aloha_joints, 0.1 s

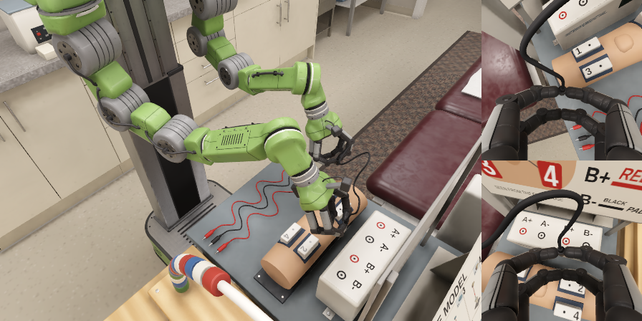R joints -16 16 44 56 29 -97 120, 702 -27 927, 55 14 -82, 26 -97 1, 6, tips 18 -11 130, 18 10 130, -18 6 129, -18 -6 129. L joints -7 -26 84 57 28 -108 102, 570 167 909, 44 6 -89, -41 -87 -26, 7, tips 18 11 130, 18 -11 130, -18 -6 129, -18 6 129. Torso joints 665. Base. Camera 870 -447 1566, -54 47 -70, 71 70 -7
[-0.122, -0.460, 1.461, 1.002, 0.484, -1.881, 1.777, 0.05, 0.018, 0.011, 0.130, 0.018, -0.011, 0.130, -0.018, -0.006, 0.129, -0.018, 0.006, 0.129, -0.274, 0.275, 0.770, 0.972, 0.498, -1.687, 2.093, 0.05, 0.018, -0.011, 0.130, 0.018, 0.010, 0.130, -0.018, 0.006, 0.129, -0.018, -0.006, 0.129, 0.665, 0.000, 0.000, 0.000]

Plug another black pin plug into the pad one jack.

[-0.124, -0.438, 1.450, 0.989, 0.471, -1.791, 1.945, 0.00, 0.019, 0.002, 0.125, 0.018, 0.003, 0.121, -0.018, 0.005, 0.122, -0.018, -0.005, 0.122, -0.323, 0.455, 0.634, 0.822, 0.411, -1.537, 2.082, 0.00, 0.018, -0.002, 0.124, 0.017, -0.005, 0.120, -0.018, -0.007, 0.121, -0.018, 0.007, 0.121, 0.665, 0.000, 0.000, 0.000]
